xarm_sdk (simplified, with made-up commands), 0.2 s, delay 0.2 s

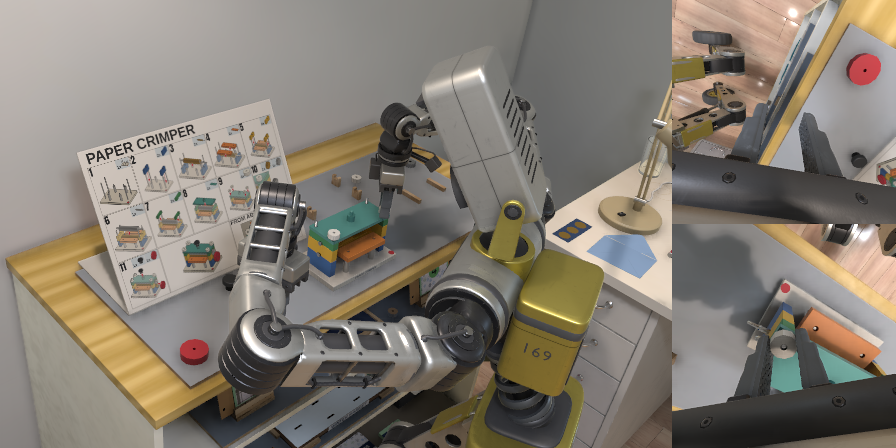R 337 -267 130, 1 0 -100, -41 91 0, 24. L 359 184 169, 0 0 -100, 99 -14 0, 33. Base. Camera -96 1053 1016, 31 -77 -56, -89 -44 10
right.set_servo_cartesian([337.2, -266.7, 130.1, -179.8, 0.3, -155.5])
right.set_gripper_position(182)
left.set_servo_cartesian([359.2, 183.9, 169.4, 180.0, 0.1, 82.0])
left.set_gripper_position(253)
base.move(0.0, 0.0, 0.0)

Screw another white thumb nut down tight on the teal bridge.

right.set_servo_cartesian([336.7, -267.8, 130.1, -180.0, -0.1, -207.0])
right.set_gripper_position(1)
left.set_servo_cartesian([359.2, 183.6, 169.5, 180.0, 0.1, 82.0])
base.move(-0.1, 0.0, 0.0)
